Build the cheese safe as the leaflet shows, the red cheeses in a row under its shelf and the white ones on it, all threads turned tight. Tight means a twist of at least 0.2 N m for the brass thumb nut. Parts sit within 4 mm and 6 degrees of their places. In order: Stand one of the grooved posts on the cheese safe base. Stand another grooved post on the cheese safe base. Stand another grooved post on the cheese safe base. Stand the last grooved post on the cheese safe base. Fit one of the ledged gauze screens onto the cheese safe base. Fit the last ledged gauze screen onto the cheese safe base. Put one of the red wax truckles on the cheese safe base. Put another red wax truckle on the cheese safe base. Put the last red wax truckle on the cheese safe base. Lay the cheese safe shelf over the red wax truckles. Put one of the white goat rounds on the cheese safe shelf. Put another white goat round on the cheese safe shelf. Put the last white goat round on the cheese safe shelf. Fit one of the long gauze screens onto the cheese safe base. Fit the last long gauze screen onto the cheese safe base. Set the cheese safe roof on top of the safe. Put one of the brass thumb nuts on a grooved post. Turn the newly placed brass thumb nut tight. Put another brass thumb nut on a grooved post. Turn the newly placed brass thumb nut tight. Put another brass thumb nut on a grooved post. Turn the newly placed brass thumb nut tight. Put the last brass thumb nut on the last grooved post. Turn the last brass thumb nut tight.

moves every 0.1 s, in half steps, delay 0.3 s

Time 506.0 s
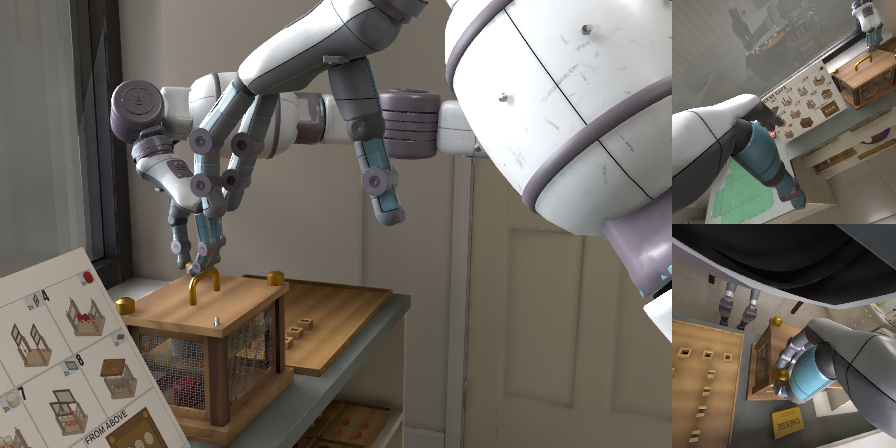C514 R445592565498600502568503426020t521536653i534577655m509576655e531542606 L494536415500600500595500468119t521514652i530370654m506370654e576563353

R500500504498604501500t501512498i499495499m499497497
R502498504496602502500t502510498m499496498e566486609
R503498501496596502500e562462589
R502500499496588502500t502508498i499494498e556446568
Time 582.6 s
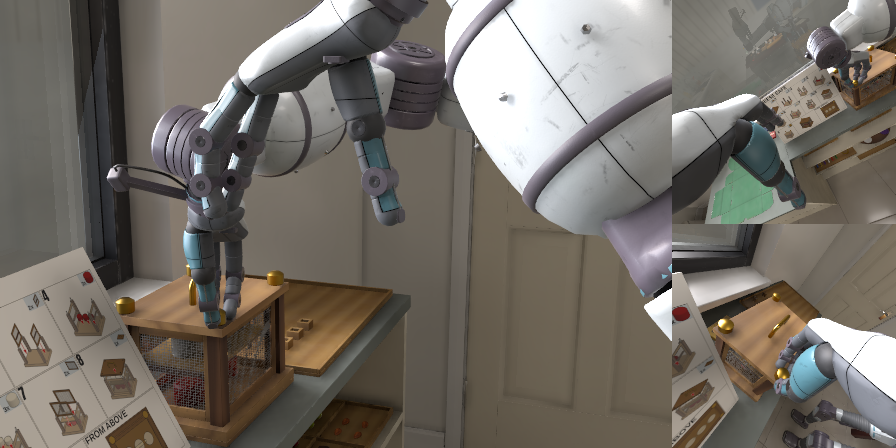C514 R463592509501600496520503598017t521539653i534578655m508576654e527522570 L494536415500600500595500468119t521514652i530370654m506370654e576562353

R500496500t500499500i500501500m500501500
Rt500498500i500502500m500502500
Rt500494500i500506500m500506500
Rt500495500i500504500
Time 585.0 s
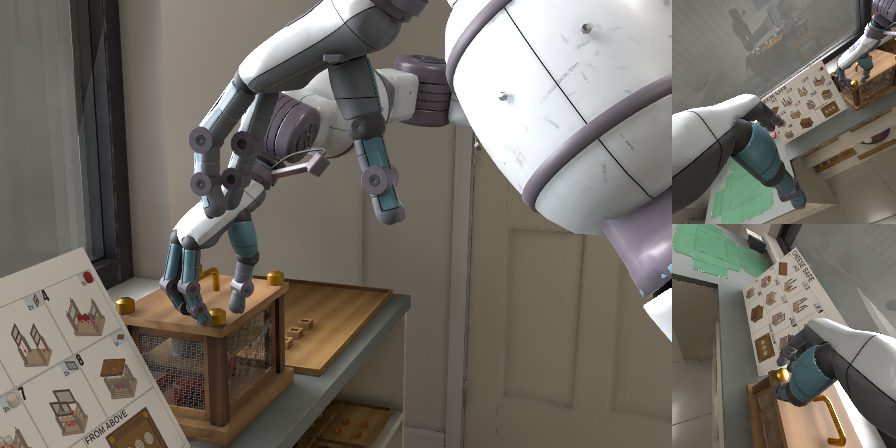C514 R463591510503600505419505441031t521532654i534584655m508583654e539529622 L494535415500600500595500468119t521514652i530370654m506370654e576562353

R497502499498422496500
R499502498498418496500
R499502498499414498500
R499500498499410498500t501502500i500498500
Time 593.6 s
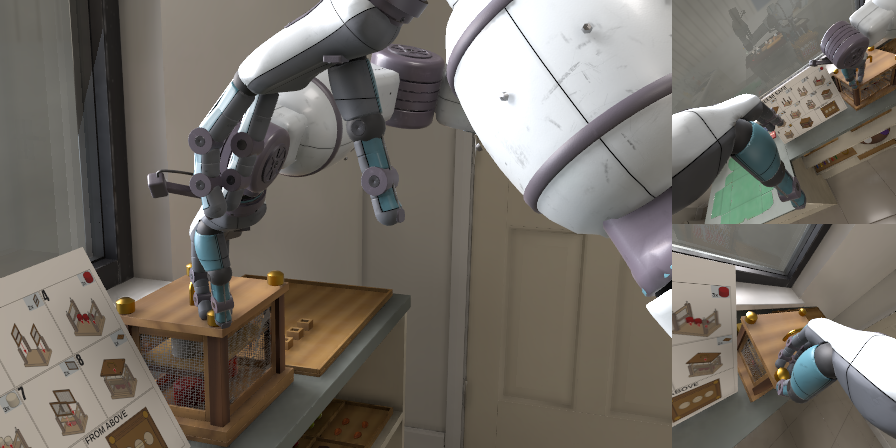C514 R463592509503600497471504596018t518539653i535578655m508577655e527524582 L494536415500600500595500468119t521514652i530370654m506370654e576562352

Rt500497499i500503499
Ri500503499
Rt502498500i500501500
Rt503498501i500502501m500502500
R500496500t503498501
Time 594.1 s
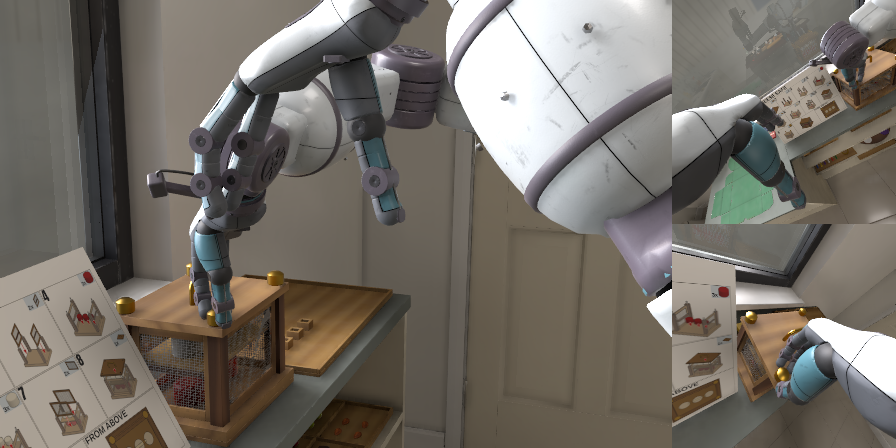C514 R463592509503600497471504596025t517536653i534581654m508581654e527524582 L494536415500600500595500468119t521514652i530370654m506370654e576562352

R500494500500494500500
R500494500500478500500t501499500
R500496500500456500500
R501498502500436500500t501500500e514480557
R502498504498422501500
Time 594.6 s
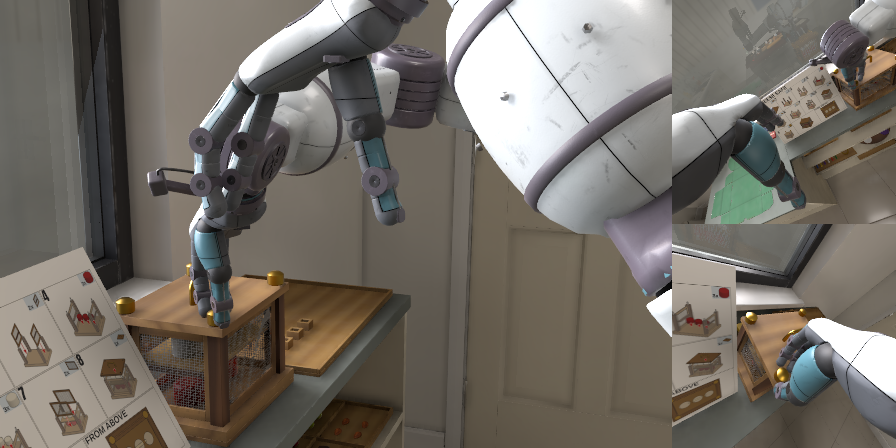C514 R463591509503600497470504595029t520533653i534583655m509583654e527524582 L494536415500600500595500468119t521514652i530370654m506370654e576562352

R501498502498416501500e522488580
R501500502498420501500
R501504502498434501500
R498508501498452501500t500502500i500497500m501498500e513510549
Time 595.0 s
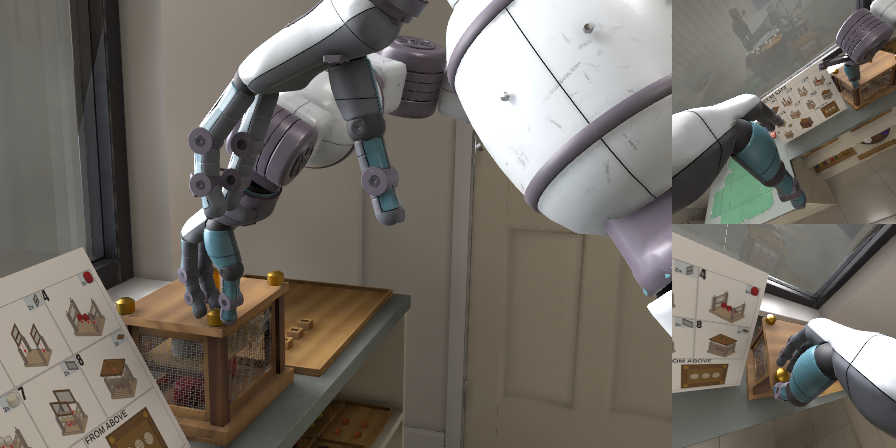C514 R463591509504600499427504568030t521533653i534583655m509583654e531520597 L494536415500600500595500468119t521514652i530370654m506370654e577562352

R500508500498474501500t500505500i500494500m501495500e508502525
Re504498509
R500500500t500504500i500494500m500495500
Rt500504500i499499500m500495500
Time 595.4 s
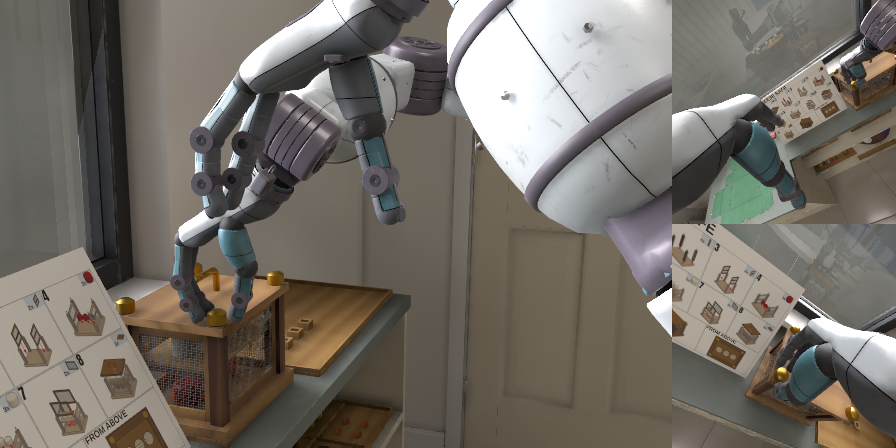C514 R463592510504600501405504531028t521534653i534582655m509582654e534521606 L494536415500600500595500468119t521514652i530370654m506370654e577562352

Rt500504500m500499500
Rt501506498i499495498m499497498
Rt501513496i499491497m499494497
R500500500500504500500t501516495i499490497m499492497
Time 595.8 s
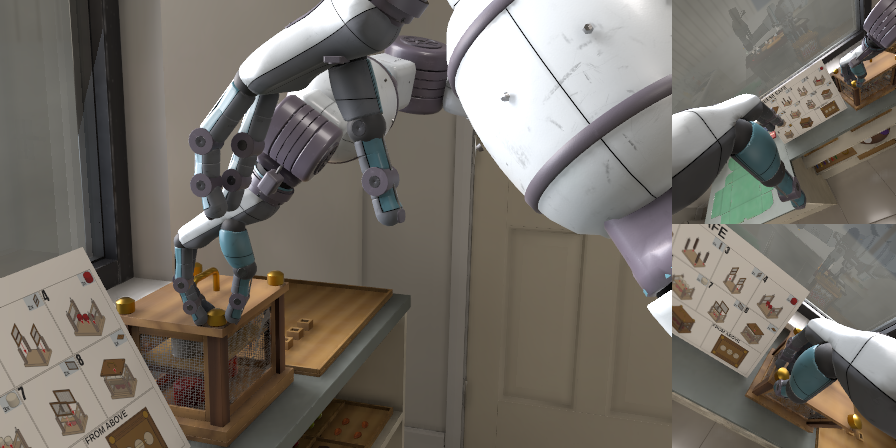C514 R463592510504600500404504529019t521538654i534578655m510577655e534521607 L494536415500600500595500468119t521514652i530370654m506370654e577562352

R500500500500514500500t501516495i498490497m500492497
R500498500500526500500i498490497
R500498500500540500500t502517495
R502500499502548499500t503519494i498489497m499492497e486494450
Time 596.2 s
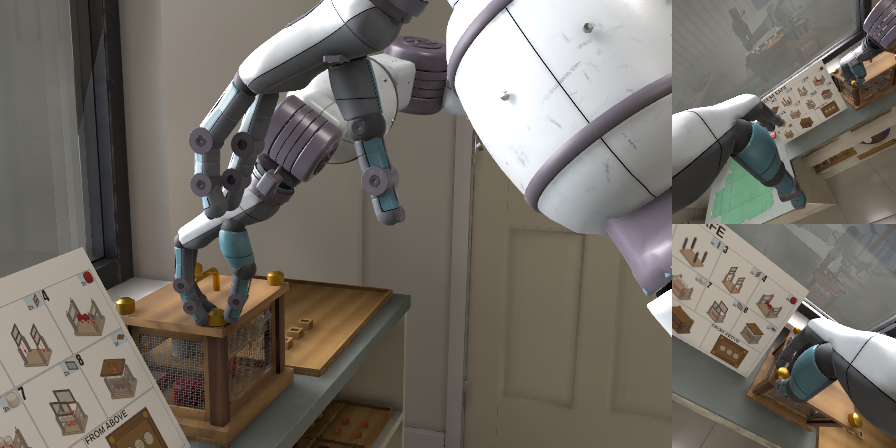C514 R463592510504600500406504534016t521539653i534577654m509576654e534521606 L494536415500600500595500468119t521514652i530370654m506370654e577562352

R500500500502552499500t505521493i498489497m499490496
R502498499502552499500t507522493m499489496
R502498499500552500500t509521493
R500500500500552500500t510521493i498489496e489504451
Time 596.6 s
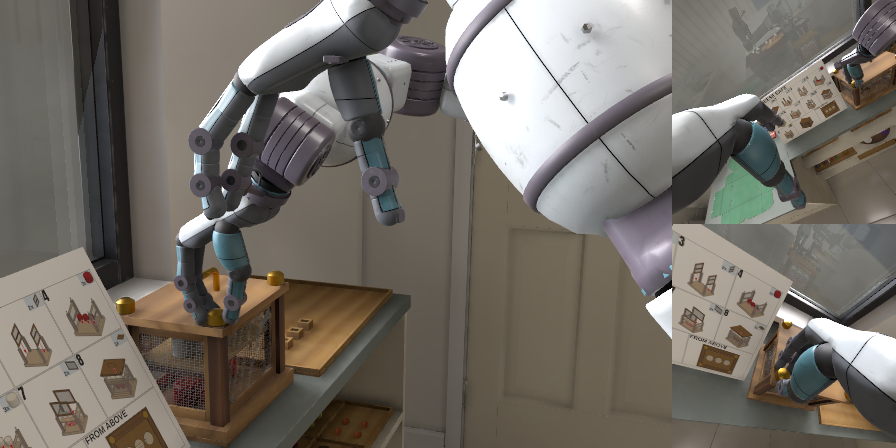C514 R463592509504600499422504562015t516540652i534575654m509576654e531521597 L494536415500600500595500468119t521514652i530370654m506370654e576562352

R500498500502552499500t511521493
R500498500501550497500
R500500500501540497500t513521493
R500498500502528499500
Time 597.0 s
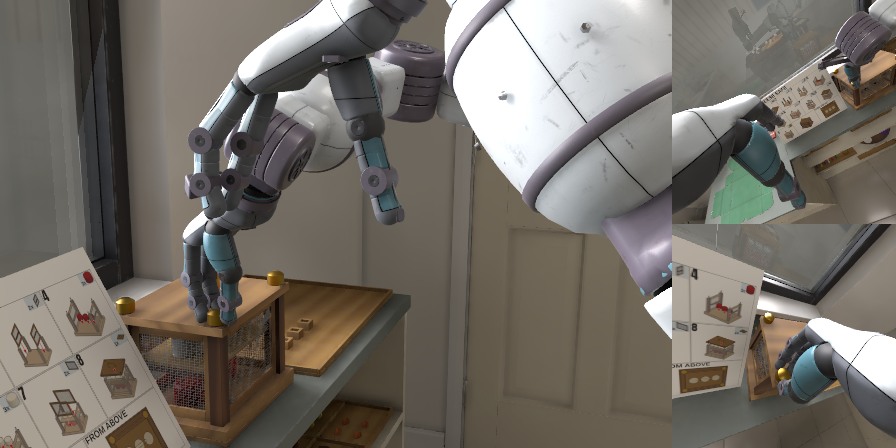C514 R463592509503600497447504584014t515541652i535574654m509576654e529522590 L494536415500600500595500468119t521514652i530370654m506370654e576562353

R500498500502516499500t515520494i496488496
hold
hold
Rt517521494
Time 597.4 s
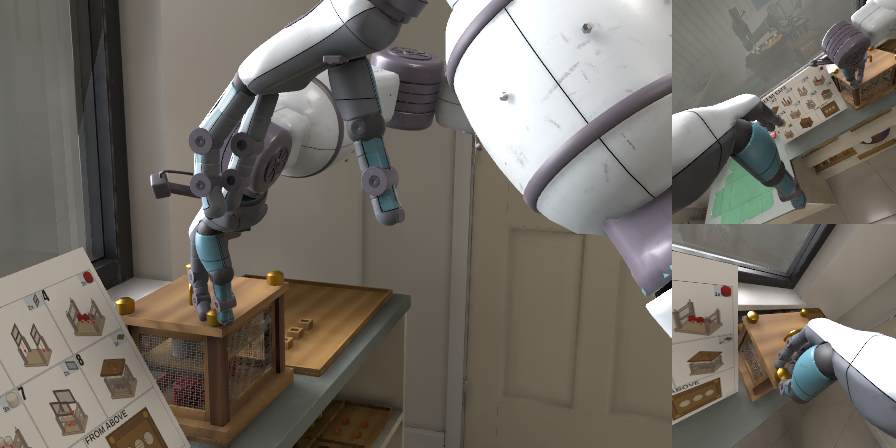C514 R463592509503600497470503595013t514542651i535575654m509575654e527525583 L494536415500600500595500468119t521514652i530370654m506370654e576562352

hold
R499498498
Rt518521493i496487495
R499498498
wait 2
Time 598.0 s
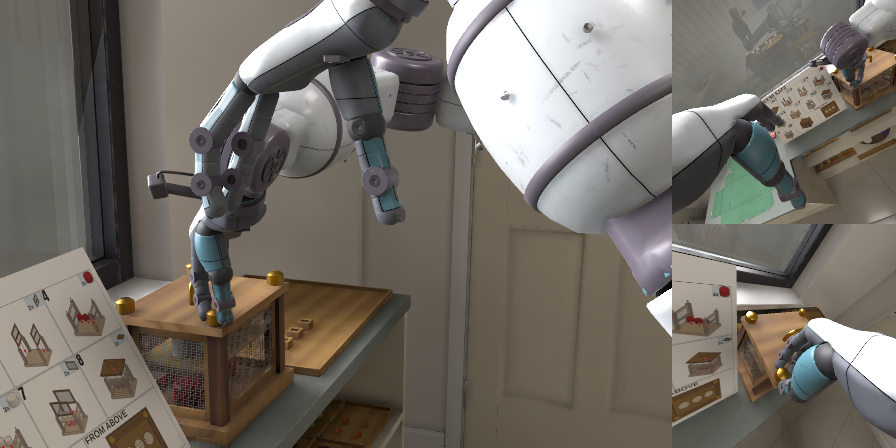C514 R463592509503600498470503595013t515542652i535576655m509575654e527525582 L494536415500600500595500468119t521514652i530370654m506370654e576562352

Rt512514496i498490497m500494497
Rt503503499i500498499m500499499
Rt499500500i500501500m500501500
Rt500499500
Ri499501500
Rt501499500m500501500
Rt501497500i500503500m500503500
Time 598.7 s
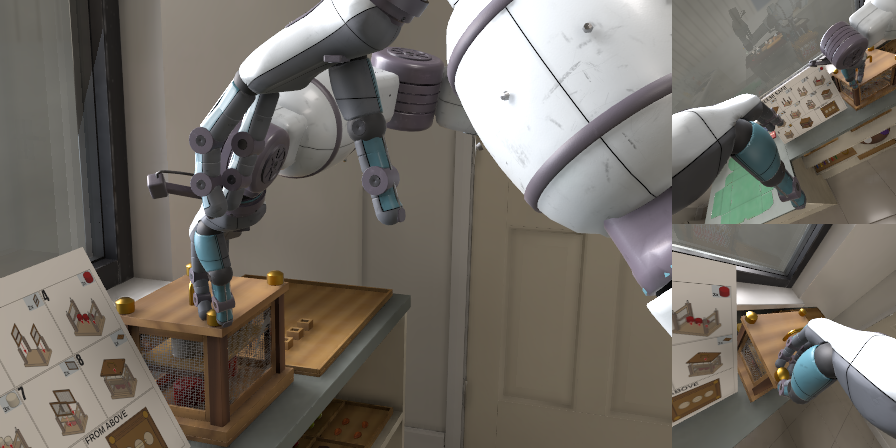C514 R463592509503600498471503596017t515540652i535578655m508576654e527525582 L494536415500600500595500468119t521514652i530370654m506370654e576562352

Rt503494500i500505499m500506499
Rt505495501m501506500
Ri499501500m501504500
R500494500t503499501m500501501
R500474500m500499500
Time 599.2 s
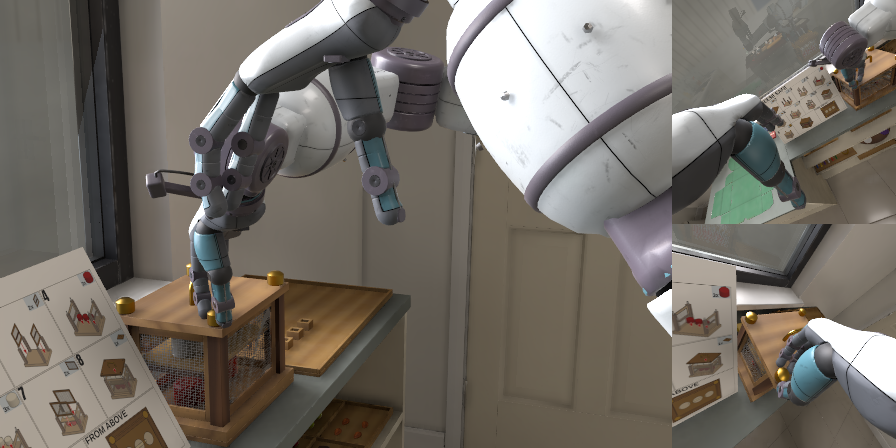C514 R463592509503600498471503596027t518535652i534583654m509582654e527525581 L494536415500600500595500468119t521514652i530370654m506370654e576562352

R507458508500496500500i500499500e508472514
R525458531500488500500e515464548
R546464555501476502500t501500500e531436580
R563466576501462502500e556388600
